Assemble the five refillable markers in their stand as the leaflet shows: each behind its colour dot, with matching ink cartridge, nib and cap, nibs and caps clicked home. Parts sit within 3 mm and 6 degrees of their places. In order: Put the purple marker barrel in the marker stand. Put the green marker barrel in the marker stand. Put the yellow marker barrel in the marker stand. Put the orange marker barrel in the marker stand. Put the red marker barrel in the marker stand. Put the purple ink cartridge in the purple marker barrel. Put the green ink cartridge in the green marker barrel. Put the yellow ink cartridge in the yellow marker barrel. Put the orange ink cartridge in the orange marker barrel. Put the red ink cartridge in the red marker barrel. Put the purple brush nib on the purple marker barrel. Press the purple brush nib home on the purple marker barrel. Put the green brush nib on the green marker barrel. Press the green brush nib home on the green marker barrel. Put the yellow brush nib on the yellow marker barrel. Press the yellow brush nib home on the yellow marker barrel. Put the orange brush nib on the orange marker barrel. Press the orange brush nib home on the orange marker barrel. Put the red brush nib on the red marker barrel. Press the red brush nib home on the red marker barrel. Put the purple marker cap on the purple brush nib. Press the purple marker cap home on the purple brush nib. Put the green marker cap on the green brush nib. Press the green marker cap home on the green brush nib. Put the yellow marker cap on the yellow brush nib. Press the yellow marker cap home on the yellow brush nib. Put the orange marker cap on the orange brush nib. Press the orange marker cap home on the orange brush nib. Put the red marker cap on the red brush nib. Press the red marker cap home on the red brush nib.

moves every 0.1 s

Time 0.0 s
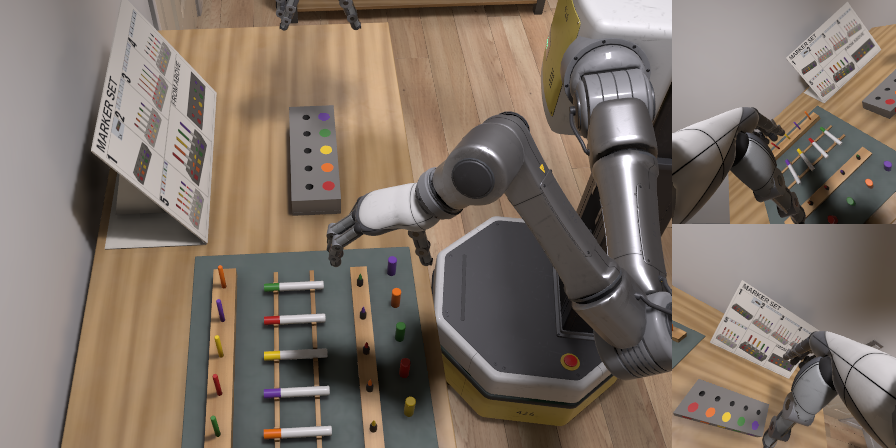C552 R492703515500600500401500512104t509490633i525612635m507613635r489613631e529663598 L516715403500600500599500488104t509510633i525388635m507387635r489387631e602721373

R501499501 L501499501
B496504500
R502499501 B487513500
B475523500
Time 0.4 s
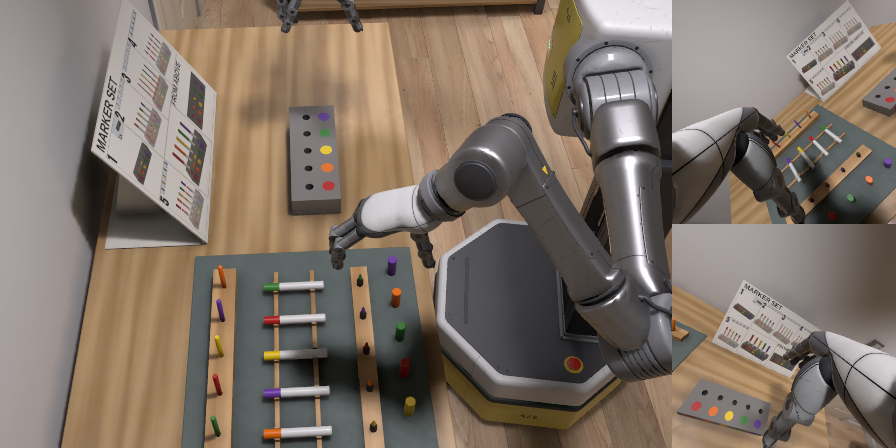C552 R494704513501600500401501512104t509490633i525612635m507613635r489613631e531663595 L518714400501600499599499488104t509510633i525388635m507387635r489387631e604721371

B466531500
B463534500
B467531500
B477521500
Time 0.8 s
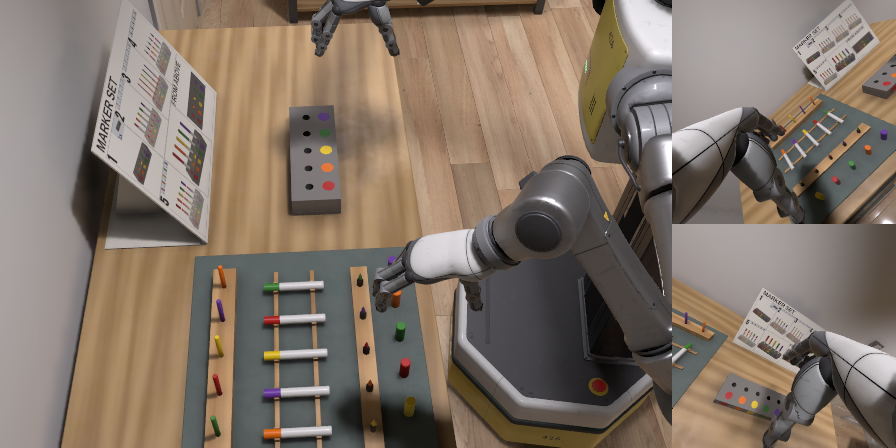C552 R509702495500600501401500512104t509490633i525612635m507613635r489613631e543663581 L532715383500600501599500488104t509510633i525388635m507387635r489387631e617721356

hold
hold
hold
hold
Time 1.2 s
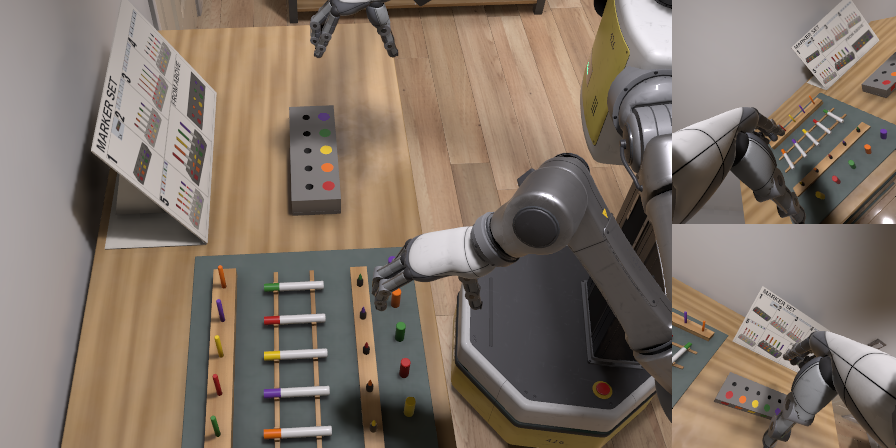C552 R507704497501600500401501512104t509490633i525612635m507613635r489613631e545663580 L531714385501600500599499488104t509510633i525388635m507387635r489387631e618720354

hold
hold
hold
hold
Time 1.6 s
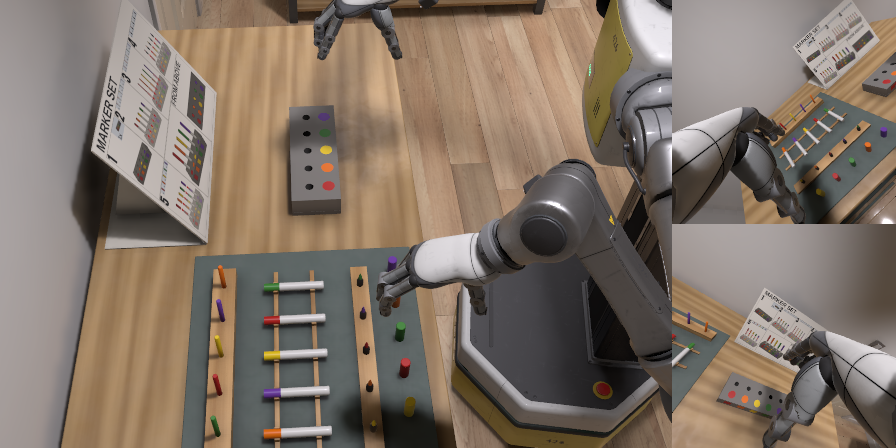C552 R508703495500600500401500512104t509490633i525612635m507613635r489613631e545663579 L532715383500600500599500488104t509510633i525388635m507387635r489387631e619721354

hold
hold
hold
Li499500500m500502500
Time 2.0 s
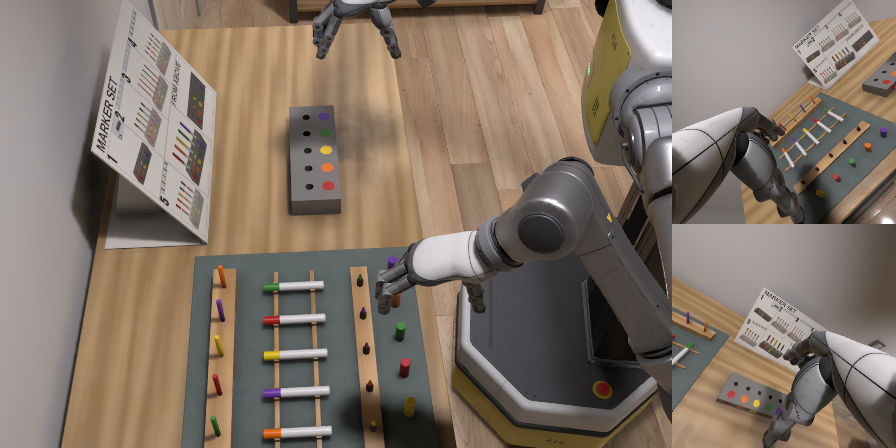C552 R508703496500600500401500512104t509490633i525612635m507613635r489613631e545663579 L532715383500600500599500488104t509510633i525388635m507387635r489387631e619721354

Li497500500m499521498r499511501
Li494500500m498547484r499545493
Li493500500m500557458r500563468
Lm501539455r501551444
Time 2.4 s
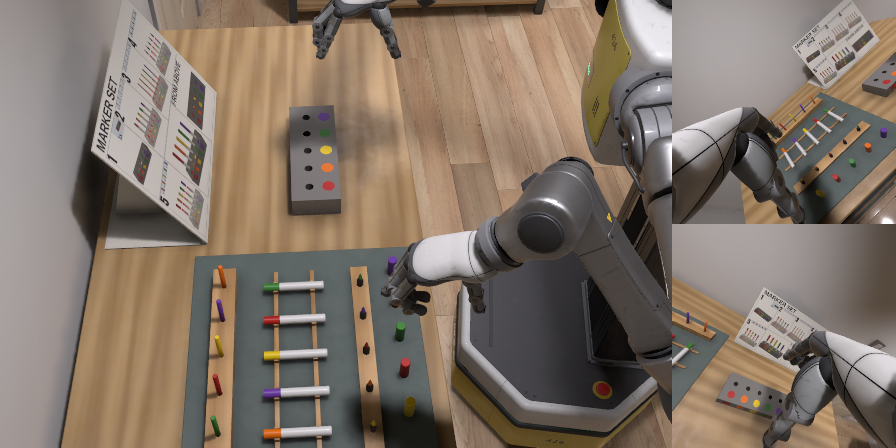C552 R508703496500600500401500512104t509490633i525612635m507613635r489613631e545663579 L532715384500600500599500488077t509510633i518388634m505446605r487446610e619721354

Lm502516469r502522451
hold
Lm500501493r500500492
Lt500498501i499501500m500500495r500500498
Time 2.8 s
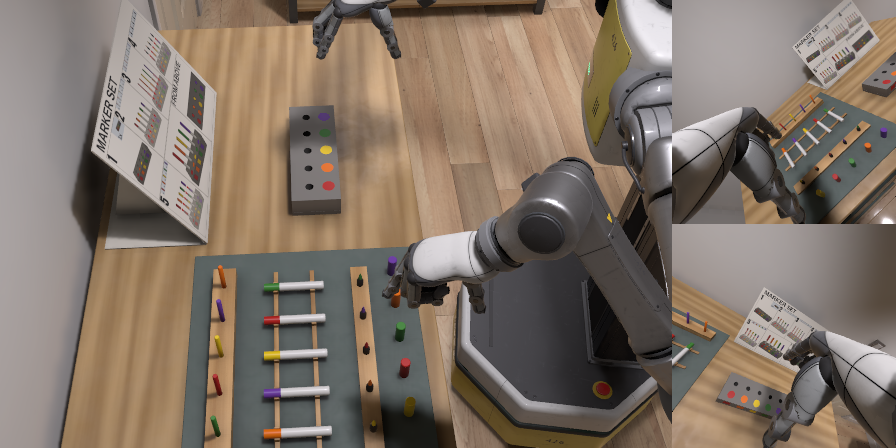C552 R508703496500600500401500512104t509490633i525612635m507613635r489613631e545663579 L532715384500600500599500488072t509510633i517389635m506453582r489457572e619721354

R502500507498501500500 Lt501494501i500504501
R504501515496501500500 Lt502491500i500506500
R507504528491503499500 Lt502490500i500507499
R510506541486504499500 Lt501494499i500507499
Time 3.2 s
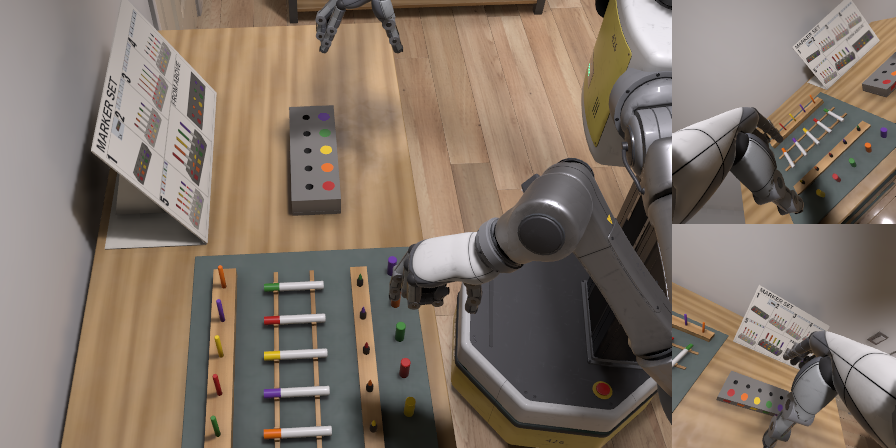C552 R510704503501600491401502515104t509490633i525612635m507613635r489613631e546665587 L532715383500600500599500488056t510499634i516400635m507453580r489457571e619721354

R511508551483505499500 Lt501495499i500507499
R513509555482506498500 Lt501493499i500509496
R513512554482506498500 Lt502491496i500510493
R512515552482506498500 Lt503490492i500510490
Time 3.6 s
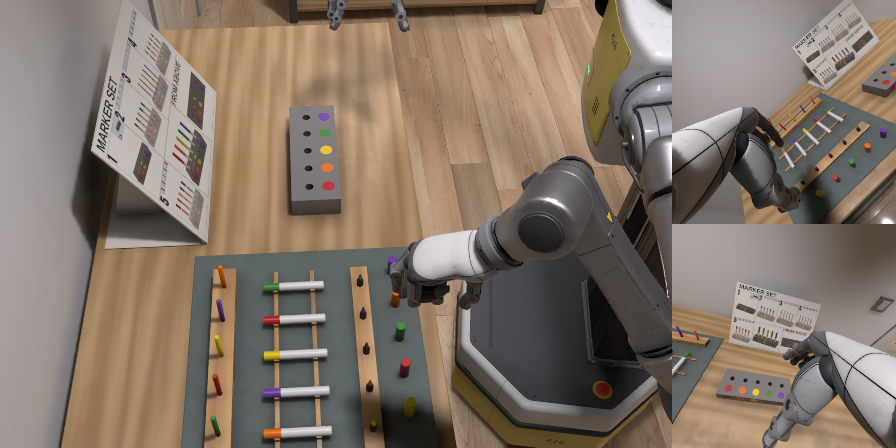C552 R514709523501594466403508522104t509490633i525612635m507613635r489613631e554676615 L532715384500600500599500488040t512489631i517412630m507453580r489457571e619721354

R512519550482506498500 Lt502490490i500509492
R512523548481506497500 Lt502491493i500509496
R511528545481506498500 Lt502491496i501509499
R510532542481506498500 Lt502493499i501505500
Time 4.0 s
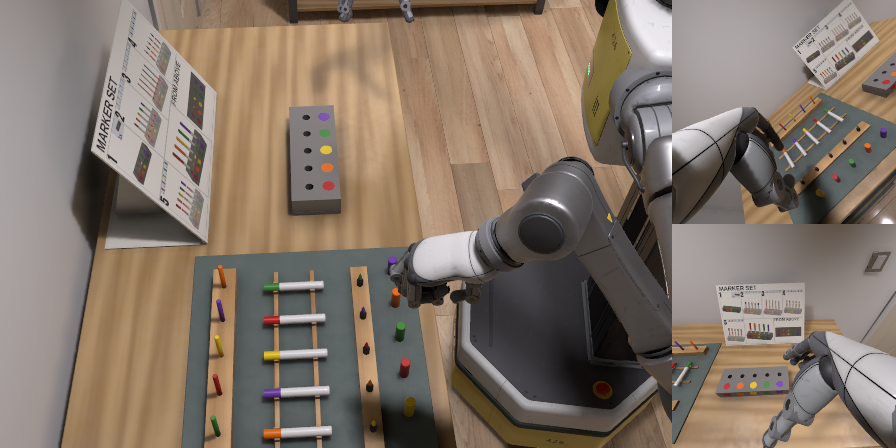C552 R518719541499582443405518526104t509490633i525612635m506613635r489613631e572691640 L532715384500600500599500488022t515477622i517424624m507453580r489457571e619721354

R510536539482505498500 Lt501495500i501505500
R509539537482505498500 Lt500496500
R509543536481506498500 Lt501495500
R509545534481506498500 Lt500499499i501505498m500500499r500500499
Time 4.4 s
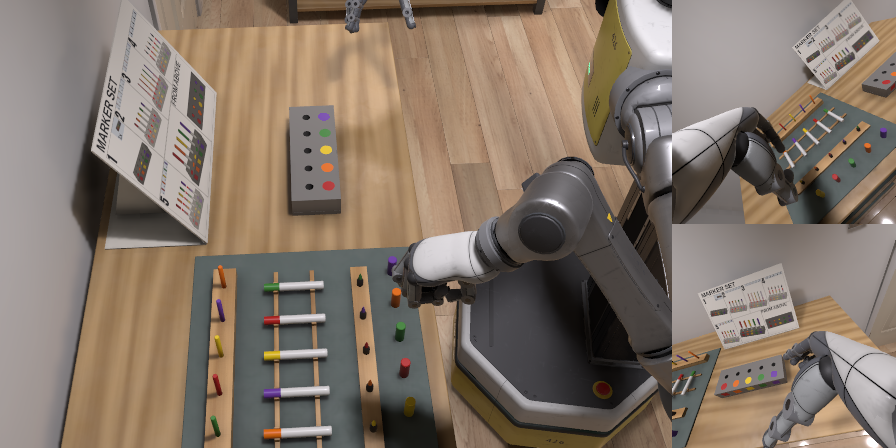C552 R521735556497564424408528528104t509490633i525612635m506613635r489613631e595705655 L532715384500600500599500488015t516472622i518428624m507453580r489457571e619721354

R509546533481506499500 Lt500493498i501512496m500500497r500500497
R508545531482506499500 Lt500498500i500501500m500499500r501500500
R507538526485505499500 Lt500500501i499495502m500500501r500500501
R505529518490504499500 Lm500500502
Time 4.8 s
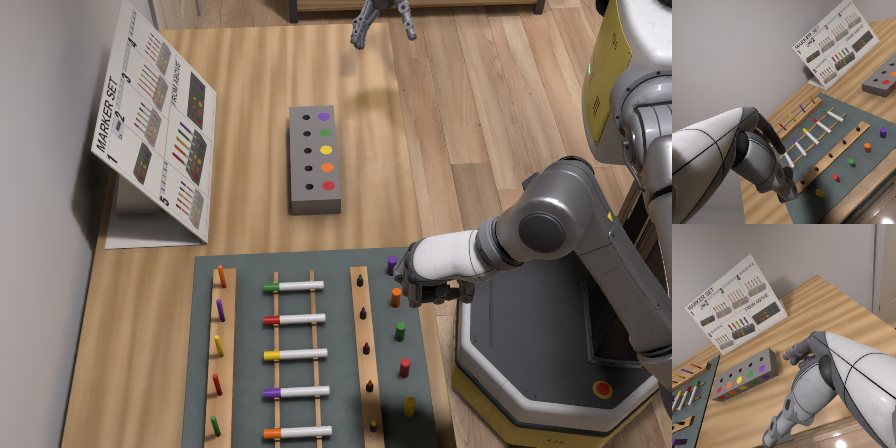C552 R523751567492546411411536527104t509490633i525612635m506613635r489613631e615715661 L532714384500600500599500488012t516470622i518430623m507453580r489457571e619721354

R503518509494503499500
R501508503
hold
hold
hold
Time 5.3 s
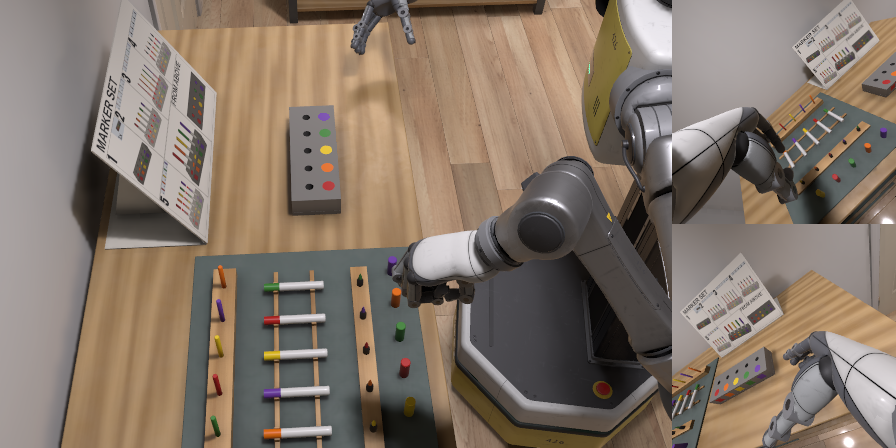C552 R523754568491543410411538527104t509490633i525612635m506613635r489613631e618718661 L532715384500600500599500488013t516470622i518428624m507453580r489457571e619721354

hold
R502499500
R503498500 L502498501
hold
hold
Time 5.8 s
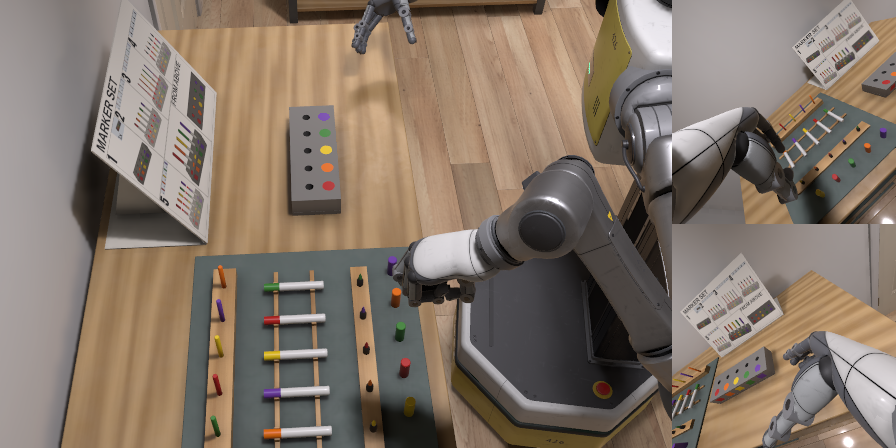C552 R524754568491543410411538527104t509490633i525612635m506613635r489613631e618717661 L532714384500600500599500488014t516470622i518428624m507453580r489457571e619721354

L502499500
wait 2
L500499501
L496500501499502502500
L490500501499504504500
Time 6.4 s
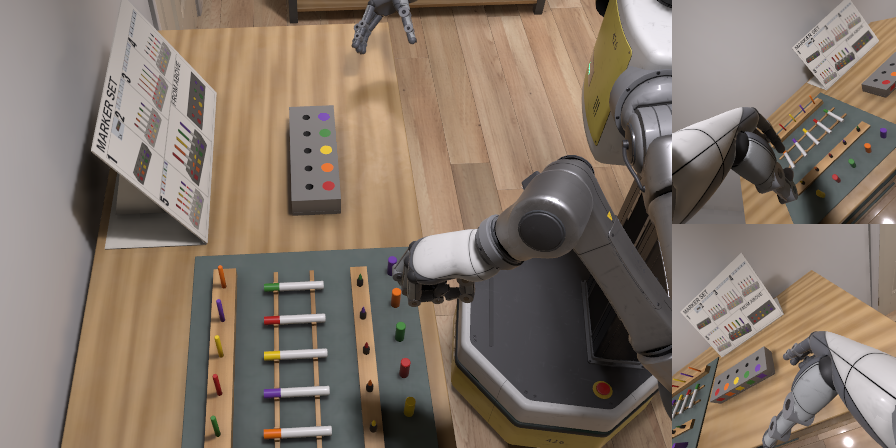C552 R524754568491543410411538527104t509490633i525612635m506613635r489613631e618717661 L532714384500600500599500487014t516470622i518428624m507453580r489457571e618721354

L484501501498506506500
L479501502497507508500
L474501503496509510500
L468501503494511512500
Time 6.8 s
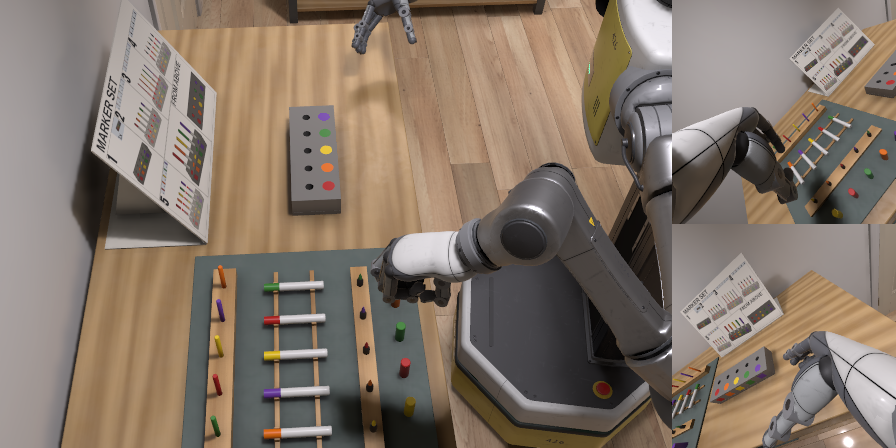C552 R524754568491543410411538527104t509490633i525612635m506613635r489613631e618717661 L522715384490599496597509477014t516470622i518428624m507453580r489457571e616722354

L463502503492512514500e486508503
L459502504490514517500e484509504
L454501505487515519500e481510505
R501499500 L451500507484516521500e481509505
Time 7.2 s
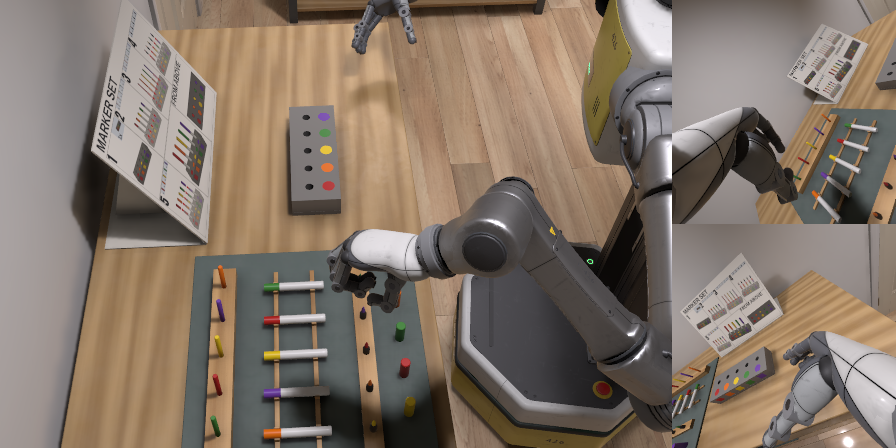C552 R524754568491543410411538527104t509490633i525612635m506613635r489613631e618717661 L504716385468594486587523456014t516471622i518428624m507453580r489457571e609724355

L449499509482517523500
L447498512478518525500
L446496516475519528500
L447494522471519530500e475509509
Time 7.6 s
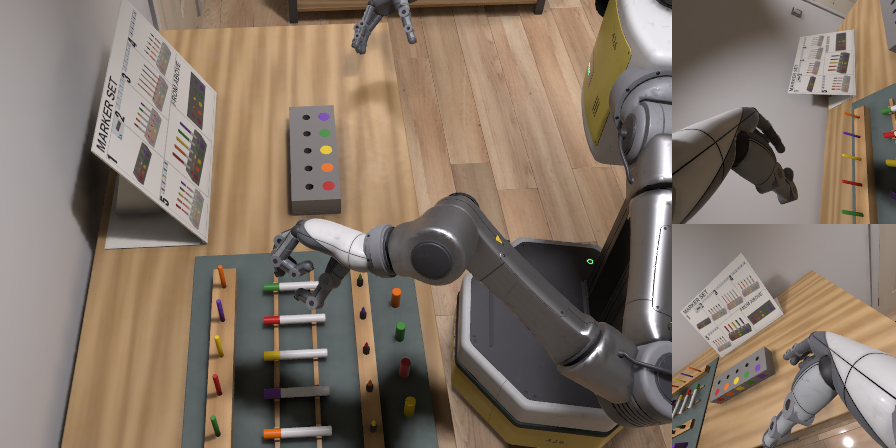C552 R523754568491543410411538527104t509490633i525612635m506613635r489613631e618717661 L483715388440576474567530432014t516471622i518428624m507453580r489457571e600726358

L449493528468520532500e475506509
L453491532464519534500e476504509
L458489529461517535500e476501509
L465488517458514534500e482491505
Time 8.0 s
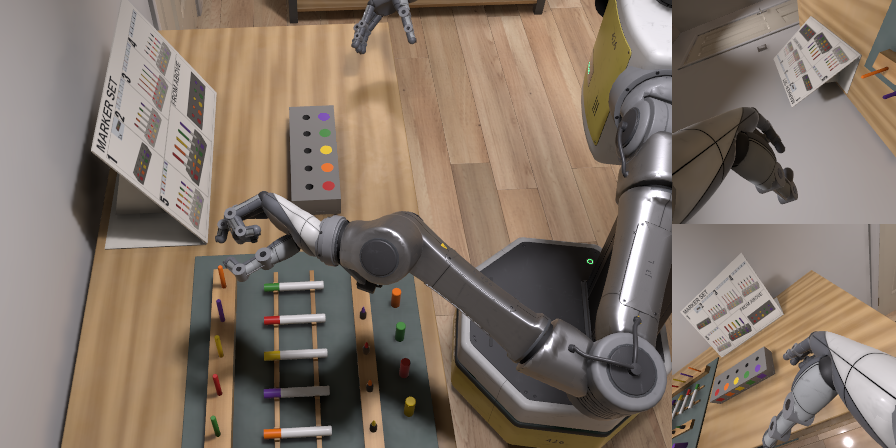C552 R523754568491543410411538527104t509490633i525612635m506613635r489613631e618717661 L459709399407521469533507406014t516471622i518428624m507453580r489457571e590727361

L475492504456512531500e490482500
L486501497455512526500e496475497
L495516496454514519500e499472496
L503534496452518512500e501470496
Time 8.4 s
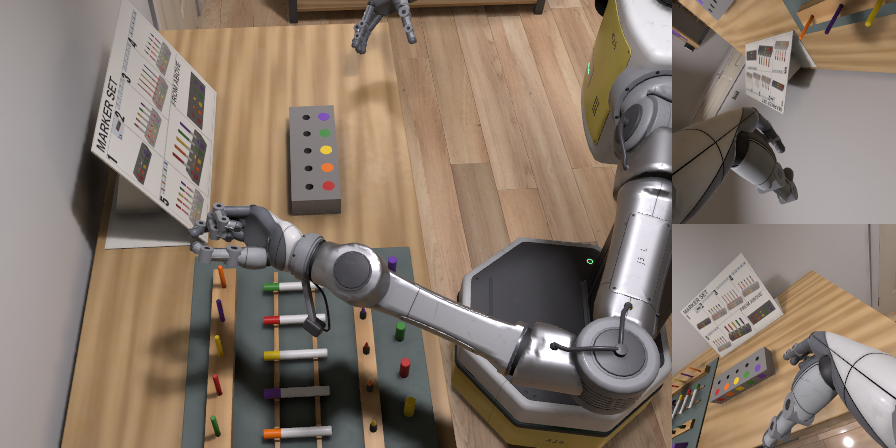C552 R524754568491543410411538527104t509490633i525612635m506613635r489613631e618717661 L451708400405472489522457413014t516471622i518428624m507453580r489457571e588717360

L511554494449522505500e501472497
L521566490449525498500e501471498
L527564496454528492500e495474501
L525541518464530490500e484479507
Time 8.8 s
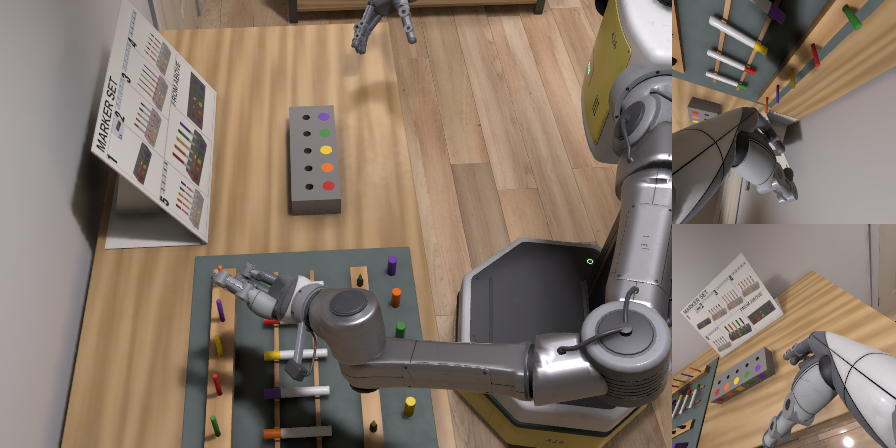C552 R523754568491543410411538527104t509490633i525612635m506613635r489613631e618717661 L458732401410482540499410457014t516471622i518428624m507453580r489457571e588707359

L517513541475529490500e472485512
L511494552481526491500
L511491550481523491500
L516500543478522491500
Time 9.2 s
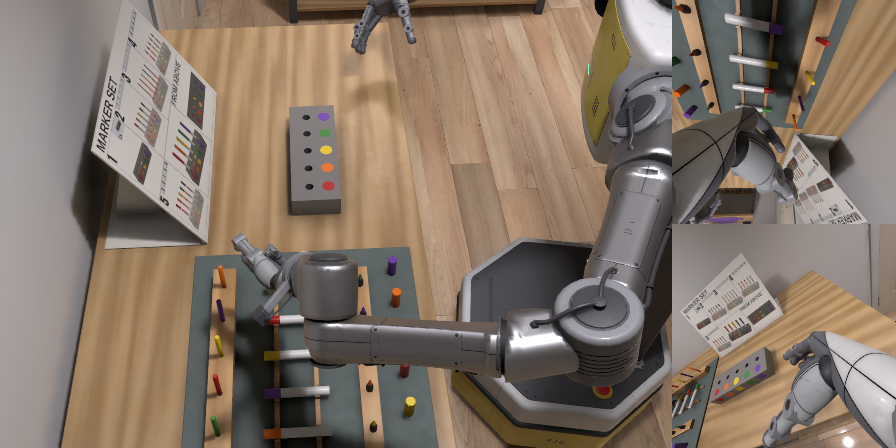C552 R523754568491543410411538527104t509490633i525612635m506613635r489613631e618717661 L464736420430509571478403491014t516471622i518428624m507453580r489457571e578701363

L522512532473522490500
L527523520469523489500e471481519
L528526508467522489500e475478518
L525522496466519490500e476477519
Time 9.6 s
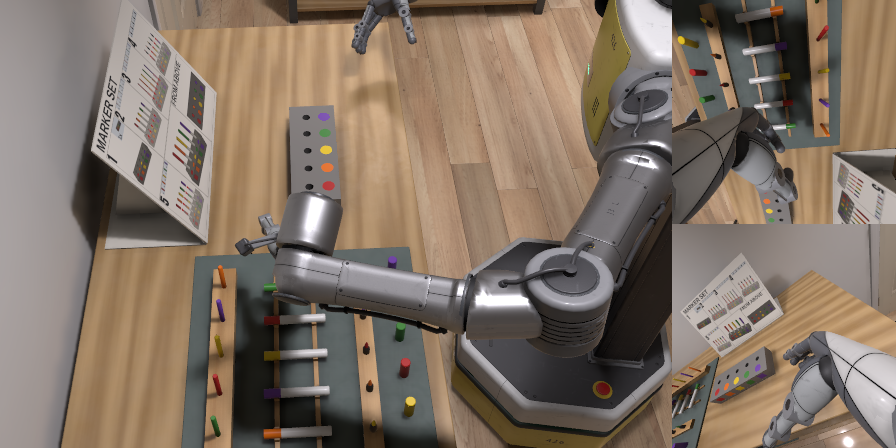C552 R523754568491543410411538527104t509490633i525612635m506613635r489613631e618717661 L474746429458548577468413537014t516471622i518428624m507453580r489457571e568693369

L517516486466518492500e476480520
L504509479468520494500e474482523
L488502478473523496500e470485527
L479497480478524497500e471488528
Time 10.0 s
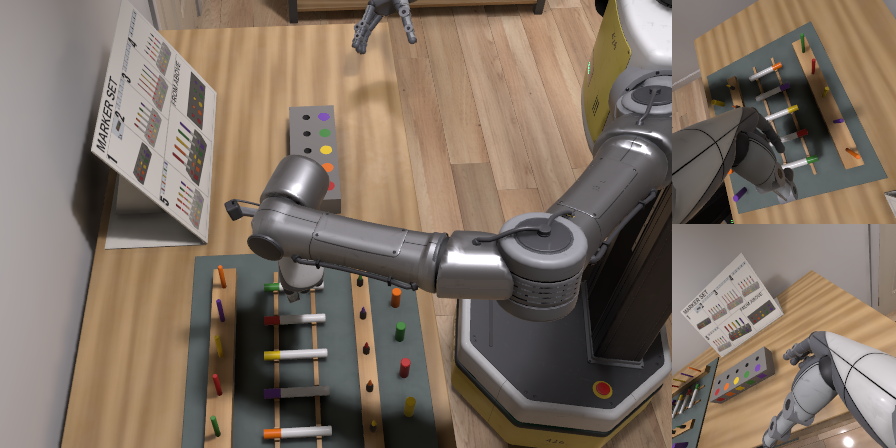C552 R524754568491543410411538527104t509490633i525612635m506613635r489613631e618717661 L477752421483580557479440577014t516471622i518428624m507453580r489457571e559685377

L480495478482522496500e474490526
L487493469481519493500e480489523
L497489457478514490500e484487520
L506484450475508488500e489486517
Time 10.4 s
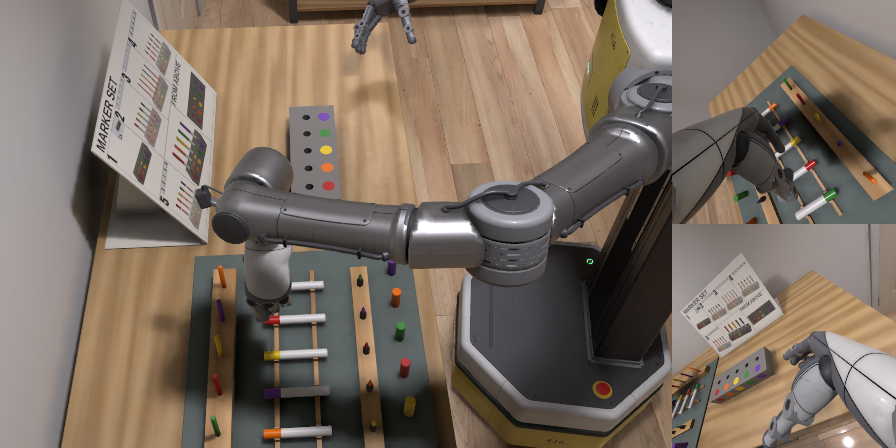C552 R523754568491543410411538527104t509490633i525612635m506613635r489613631e618717661 L473750407506593536497464593014t516471622i518428624m507453580r489457571e551680385

L512481451476503488500e492486514
L514480458480500489500e495488511
L513481466484499491500
L511484474487498493500
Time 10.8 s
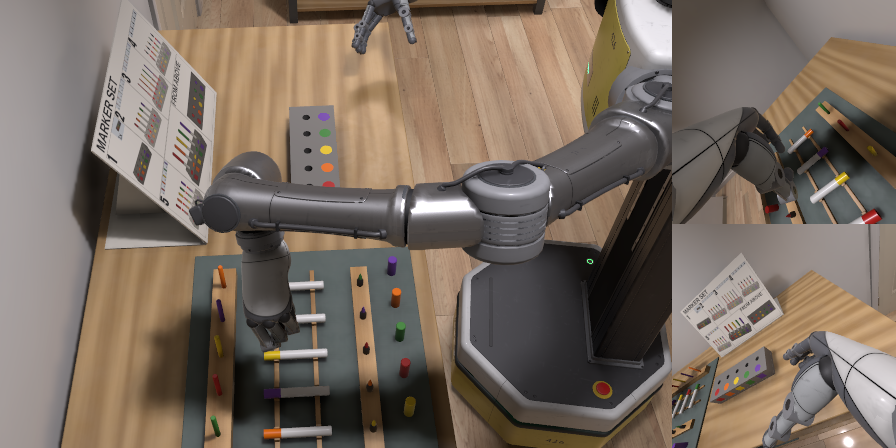C552 R524754568491543410411538527104t509490633i525612635m506613635r489613631e618717661 L478743388521597510495491599014t516471622i518428624m507453580r489457571e550675388

L509488483491498495500
L505493491495499497500
L503497496
hold
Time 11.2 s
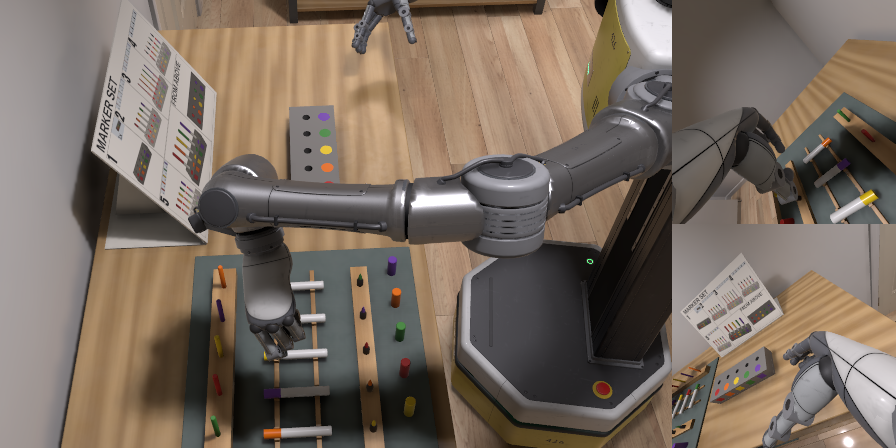C552 R523754568491543410411538527104t509490633i525612635m506613635r489613631e618717661 L481740383526597502494500600014t516471622i518428624m507453580r489457571e550674389

hold
hold
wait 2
L501508500
L502519500
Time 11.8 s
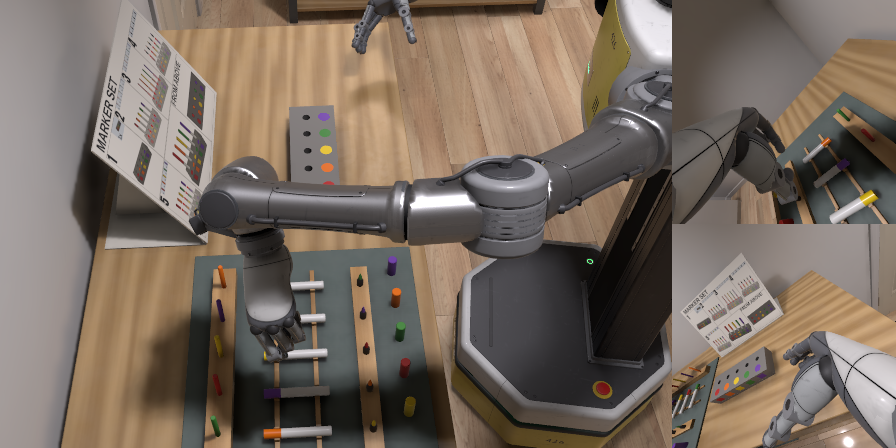C552 R524754568491543410411538527104t509490633i525612635m506613635r489613631e618717661 L481742383526597502494500600014t516471622i518428624m507453580r489457571e550674389

L503535499
L502546498
L503553498
L503551498499500501500
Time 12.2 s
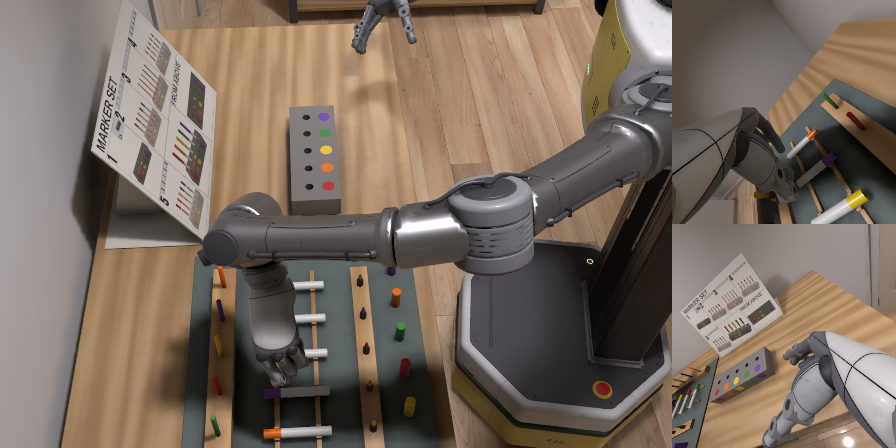C552 R523754568491543410411538527104t509490633i525612635m506613635r489613631e618717661 L482761382527596502494500600014t516471622i518428624m507453580r489457571e548682389

L503541498
L502529500
L501514500
hold
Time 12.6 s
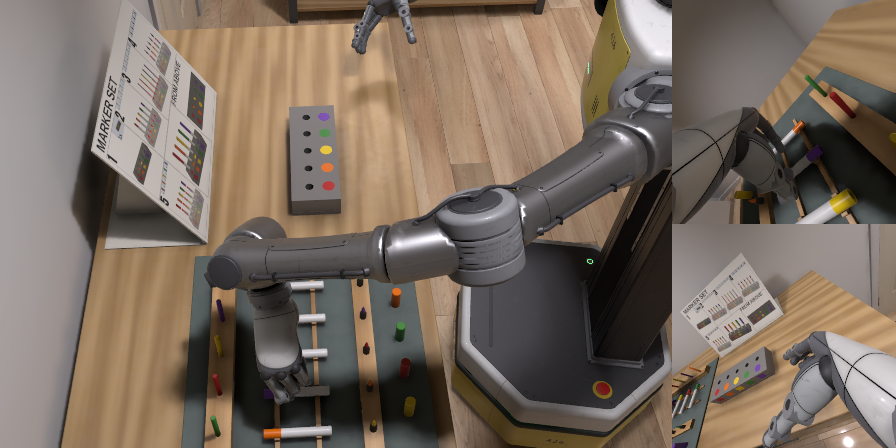C552 R523754568491543410411538527104t509490633i525612635m506613635r489613631e618717661 L482772382526597501494501600014t516471622i518428624m507453580r489457571e546689389

hold
hold
L501499500
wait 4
L502504500501500500500
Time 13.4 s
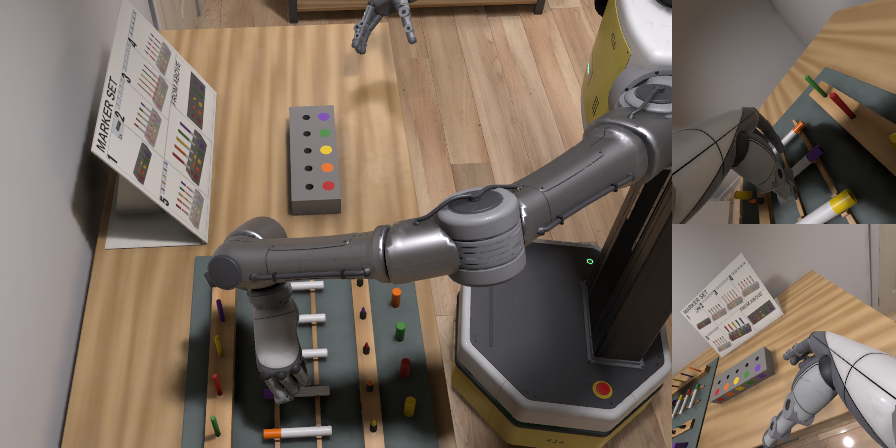C552 R523754568491543410411538527104t509490633i525612635m506613635r489613631e618717661 L482772382526597501494501600014t516471622i518428624m507453580r489457571e546689389

L502510500
L502517499
L502520500
L501519500
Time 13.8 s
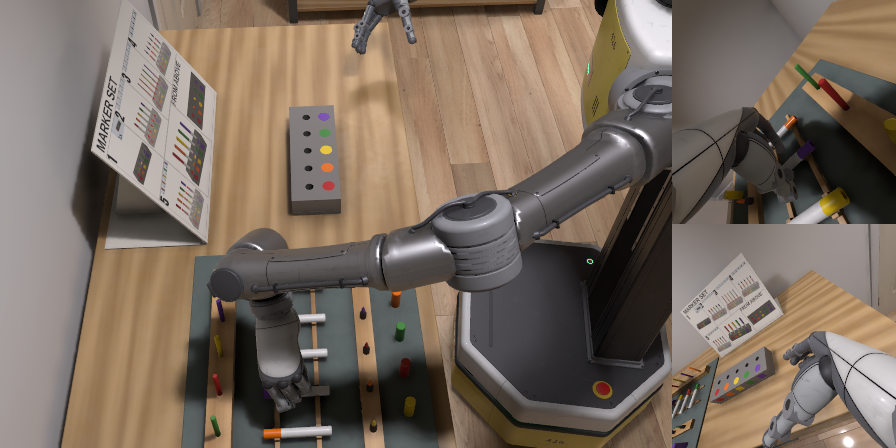C552 R523754568491543410411538527104t509490633i525612635m506613635r489613631e618717661 L482779382526597502494500600014t516471622i518428624m507453580r489457571e545692390

L501515500t500498500i500502500
L501509500t501495500i501505500
L501504500t501495500
Lt501495500i501505500
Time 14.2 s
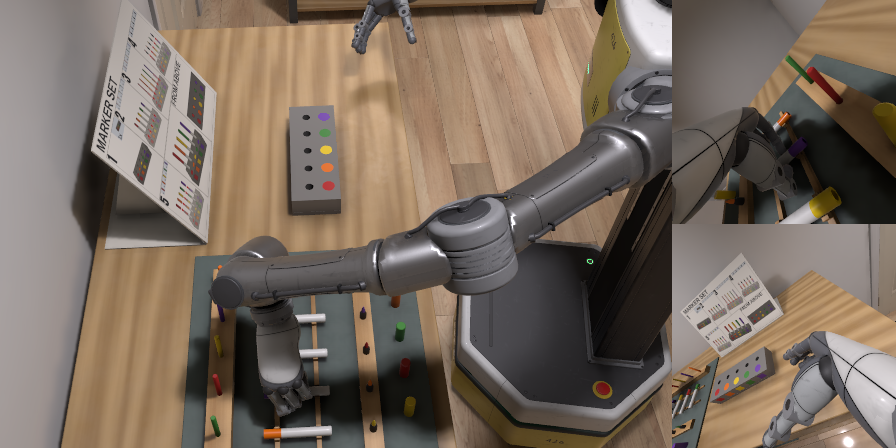C552 R523754568491543410411538527104t509490633i525612635m506613635r489613631e618717661 L482783382526597502494500600007t517466622i519432624m507453580r489457571e544695390

Lt501495500i500505500
Lt501495500i500505500
Lt501495500i500500499
Lt500498499i500502498
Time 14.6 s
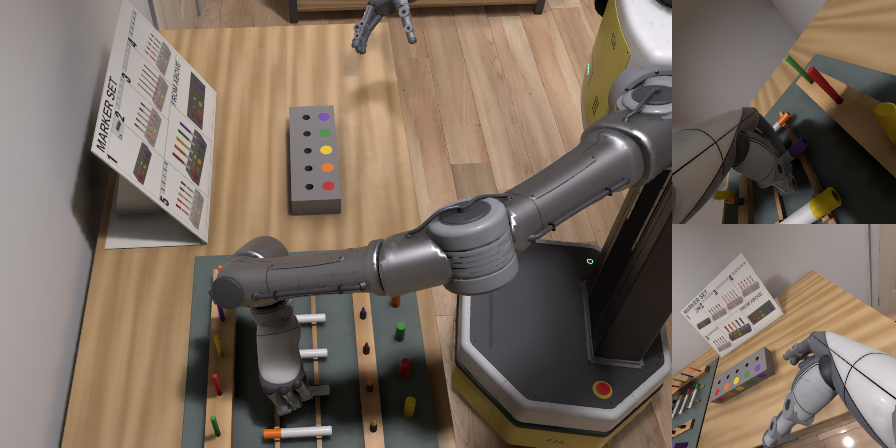C552 R524754568491543410411538527104t509490633i525612635m506613635r489613631e618717661 L482783382526597502494500600002t518462623i519434624m507453580r489457571e544695390

Lt500496498i501506497m500500498r500500498
L501498500t500496498i501507498m500500496r500500497
L501491500r500500497
L501482501m500500497r500500497
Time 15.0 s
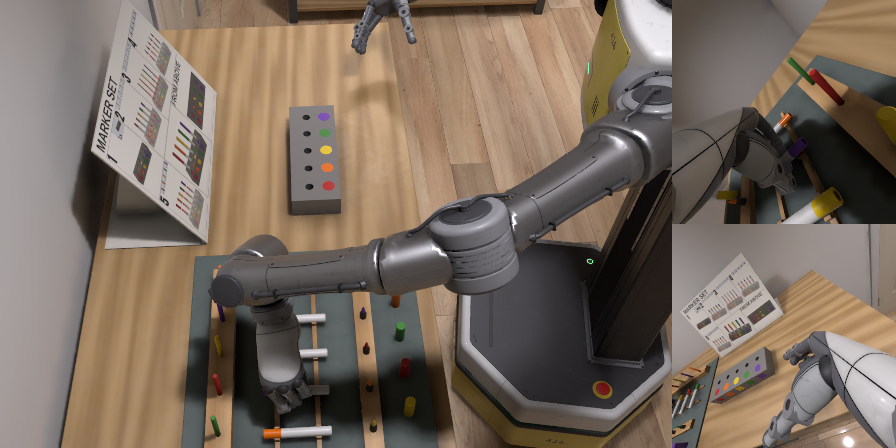C552 R523754568491543410411538527104t509490633i525612635m506613635r489613631e618717661 L482781382526597502494500600001t518462622i519436624m507453576r489457568e544694390

L502472502m500500497r500500497
L502466506501501502500m500500497r500500497
L503466520502502506500m500500497r500499497e506476497
L503468535503503510500m500500497e508476496
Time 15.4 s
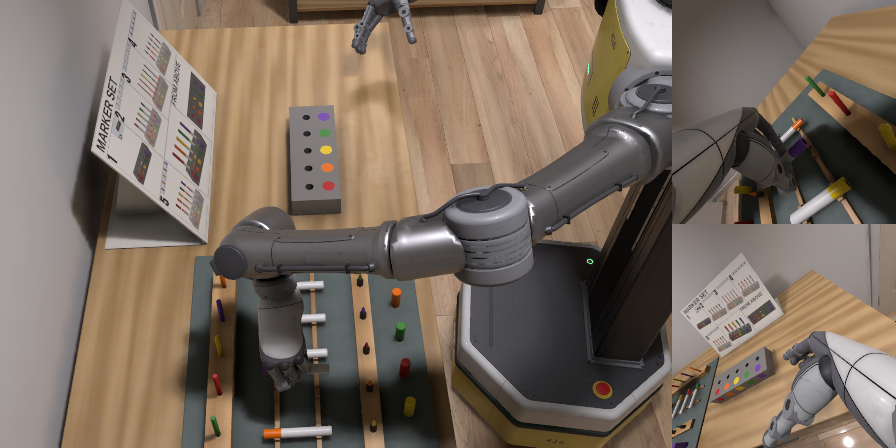C552 R524754568491543410411538527104t509490633i525612635m506613635r489613631e618717661 L482769387520598503496498600001t518462622i519436624m507453572r489456564e548686388

L504475547503504513500
L505482553504504515500m500499498r500499498
L505488556505505516500
L504488556505505516500
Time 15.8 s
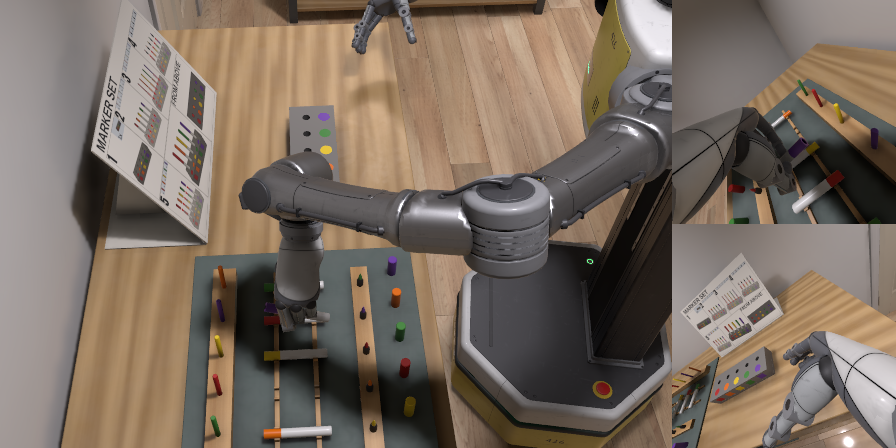C552 R524754568491543410411538527104t509490633i525612635m506613635r489613631e618717661 L482762409498600507504493600001t518462622i519436624m507452570r489455562e551679386

L504489556505505516500
L505489557505505516500
L505489557505505516500e491494513
L505489555505505516500e488493518
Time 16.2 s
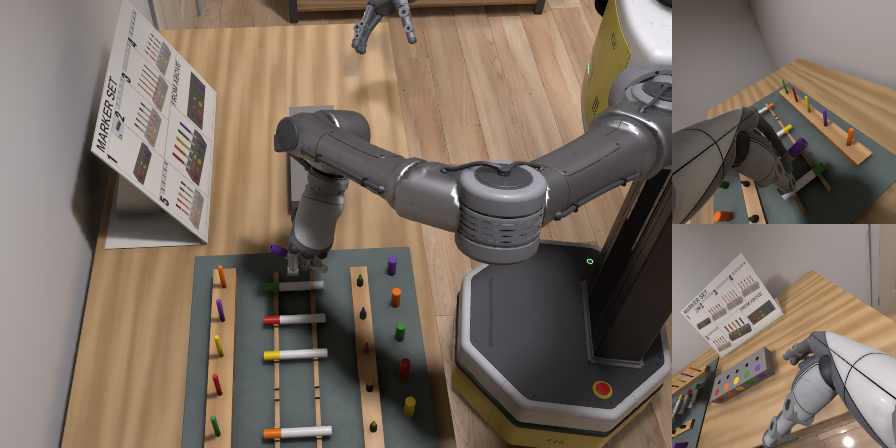C552 R523754568491543410411538527104t509490633i525612635m506613635r489613631e618717661 L482757433476596513513490599001t518462622i519436624m507452570r489455562e549677389

L504489555505505516500
L504490555505505516500
L504491555504505516500
L504493556504505516500
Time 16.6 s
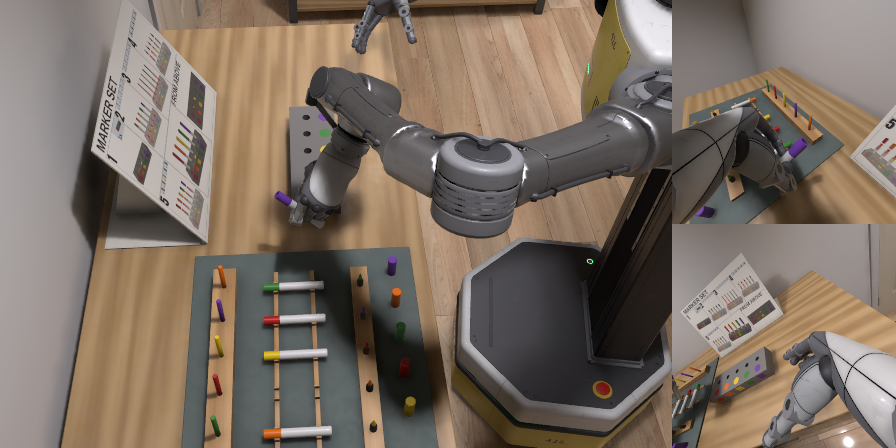C552 R524754568491543410411538527104t509490633i525612635m506613635r489613631e618717661 L482753456455587521522488597001t518462622i519436624m507452570r489455562e543675397

L504496556505505516500
L504498556505505517500
L504500555504505517500
L504502556504505517500e477511547
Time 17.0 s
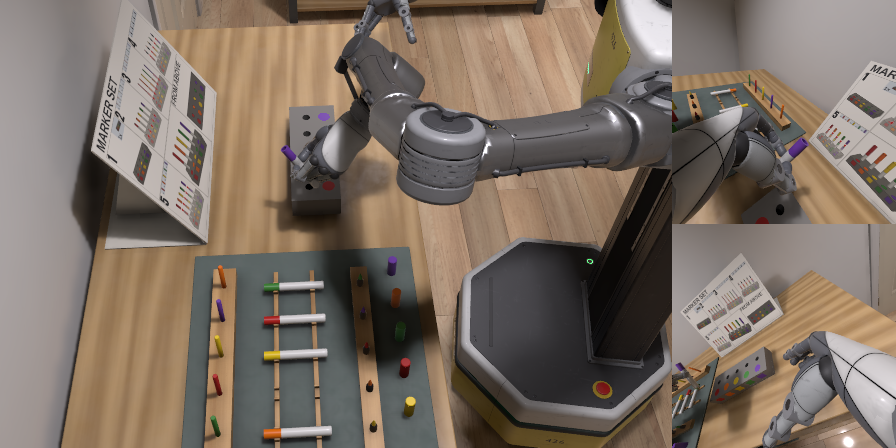C552 R524754568491543410411538527104t509490633i525612635m506613635r489613631e618717661 L482752480438573529532489594001t518462622i519436624m507452570r489455562e534678413

L504504556505505516500e480512550
L504504556505505517500
L504505555504505517500
L503504555504505517500e489512560
